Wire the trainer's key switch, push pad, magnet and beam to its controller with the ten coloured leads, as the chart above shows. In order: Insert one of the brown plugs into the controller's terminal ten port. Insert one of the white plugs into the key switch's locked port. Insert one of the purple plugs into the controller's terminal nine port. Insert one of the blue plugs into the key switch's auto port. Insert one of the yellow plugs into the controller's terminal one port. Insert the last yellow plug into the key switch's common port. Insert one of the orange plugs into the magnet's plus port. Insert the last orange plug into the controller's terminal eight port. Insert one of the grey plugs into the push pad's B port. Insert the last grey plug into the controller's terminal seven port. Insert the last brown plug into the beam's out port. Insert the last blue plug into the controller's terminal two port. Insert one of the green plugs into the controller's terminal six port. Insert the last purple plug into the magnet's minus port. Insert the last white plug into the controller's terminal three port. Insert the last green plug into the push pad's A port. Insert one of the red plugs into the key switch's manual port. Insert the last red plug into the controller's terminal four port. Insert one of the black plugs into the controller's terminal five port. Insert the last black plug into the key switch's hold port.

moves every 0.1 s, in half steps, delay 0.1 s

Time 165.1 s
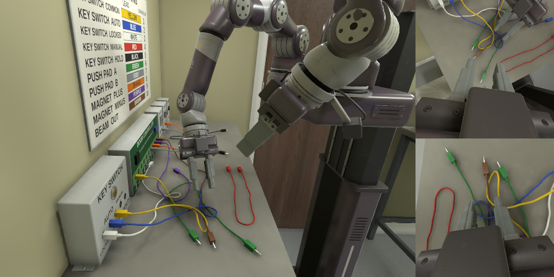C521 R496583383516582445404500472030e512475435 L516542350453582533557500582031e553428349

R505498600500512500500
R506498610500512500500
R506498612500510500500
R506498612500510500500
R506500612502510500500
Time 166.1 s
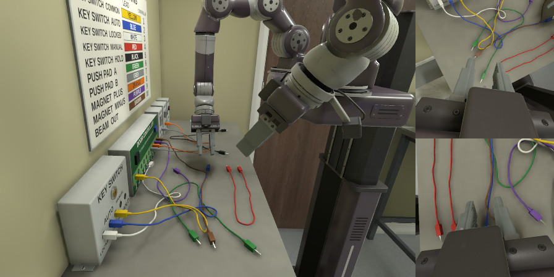C521 R498583434505582443400499490030e504468469 L516541351453582533557500582031e553428349

hold
hold
R502498502
hold
R500498504
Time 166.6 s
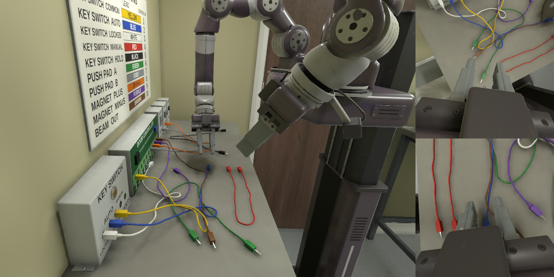C521 R498583434505582443400500490030e504468469 L516541351453582533557500582031e553428349

R500498504
hold
hold
R507522483500500500493
R511546465500500500490
R511556465
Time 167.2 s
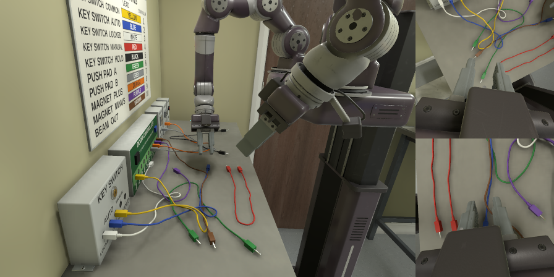C521 R498586432506582443400500490020e503473466 L516541351453582533557500582031e553428349

R506552477
R503538492
R504524500
R502516502
R502512502
